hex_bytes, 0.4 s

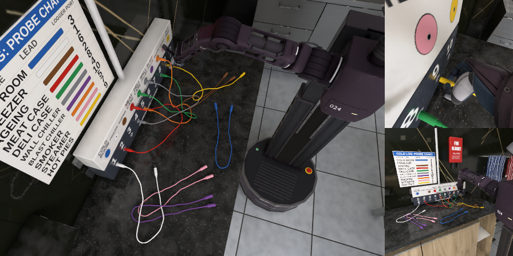R -134 852 838, -54 83 -9, 28 28 92, 1, tips 14 29 90, 15 47 92, 5 37 52, -8 36 47, -18 35 43. Base. Camera 903, -3 87 50, 100 3 0

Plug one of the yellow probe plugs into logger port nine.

8657F58397CF816864FFF80980D7F38008007F3800800800800800800800800800800800800
